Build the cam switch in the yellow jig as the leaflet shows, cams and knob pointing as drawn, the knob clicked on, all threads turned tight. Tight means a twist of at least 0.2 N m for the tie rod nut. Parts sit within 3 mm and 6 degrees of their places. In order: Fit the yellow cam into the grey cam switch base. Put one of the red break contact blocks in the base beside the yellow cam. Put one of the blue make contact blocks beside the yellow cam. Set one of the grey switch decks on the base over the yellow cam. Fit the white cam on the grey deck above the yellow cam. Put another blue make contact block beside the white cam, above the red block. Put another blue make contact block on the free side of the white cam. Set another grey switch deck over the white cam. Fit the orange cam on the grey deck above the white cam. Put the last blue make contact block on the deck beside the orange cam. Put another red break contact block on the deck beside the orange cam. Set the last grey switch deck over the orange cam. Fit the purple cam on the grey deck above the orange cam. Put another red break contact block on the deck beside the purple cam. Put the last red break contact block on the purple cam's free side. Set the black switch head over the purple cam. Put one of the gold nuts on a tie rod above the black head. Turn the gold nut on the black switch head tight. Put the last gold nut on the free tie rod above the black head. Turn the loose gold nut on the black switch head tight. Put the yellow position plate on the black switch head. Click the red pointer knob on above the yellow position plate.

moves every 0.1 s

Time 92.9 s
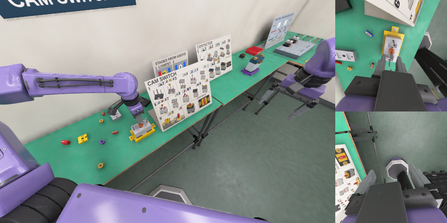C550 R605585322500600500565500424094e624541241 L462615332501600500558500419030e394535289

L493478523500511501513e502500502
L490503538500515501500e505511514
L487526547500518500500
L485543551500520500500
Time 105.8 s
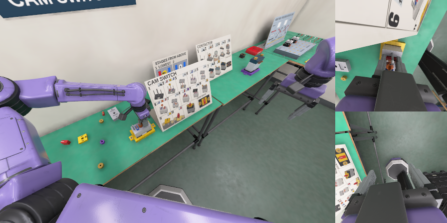C550 R605584322500600500565500424094e624541241 L467629335500600500558500419029e396547299

L500504500
hold
hold
hold
L500500500500500500510
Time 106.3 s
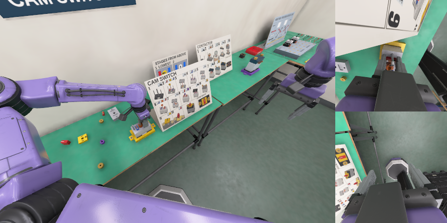C550 R605584322500600500565500424094e624541241 L467630335500600500558500419029e396547299

L500500500500500500509
hold
hold
L500493500
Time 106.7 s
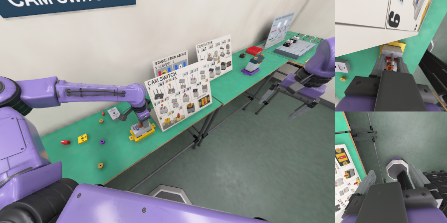C550 R605584322500600500565500424094e624541241 L467630335500600500558500419038e396547299

L500481500
L500464500
L499450500e496483487
L492450504500494500500e493485485
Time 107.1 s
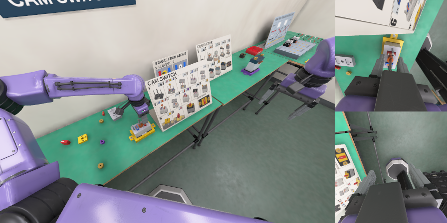C550 R605584322500600500565500424094e624541241 L467620335500600500558500419038e396543296

L479462510500484500500e488491484
L463484519500471500531e483500483
L447506527500459500500e479509484
L437524532499450500500e478516486
